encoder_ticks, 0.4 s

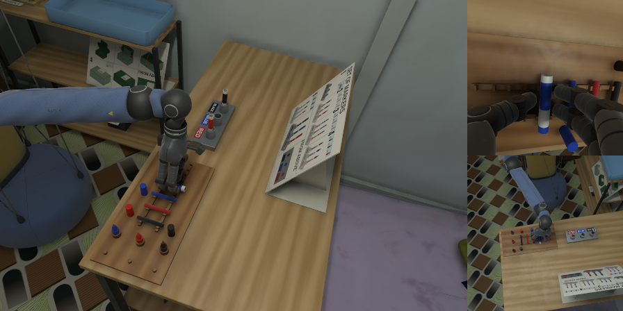R joints 30 4 -23 73 17 -103 93, 877 -165 44, 1 -19 -98, -2 -98 19, 24, tips 0 -24 176, 15 22 178, -15 22 178. Torso joints 877. Base. Camera 1149 -723 886, -12 64 -76, 96 28 8
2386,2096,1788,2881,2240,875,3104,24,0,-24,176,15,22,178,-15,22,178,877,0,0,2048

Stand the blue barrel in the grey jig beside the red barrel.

2383,2096,1789,2876,2241,884,3102,10,0,-17,176,15,18,178,-15,14,178,877,0,0,2048
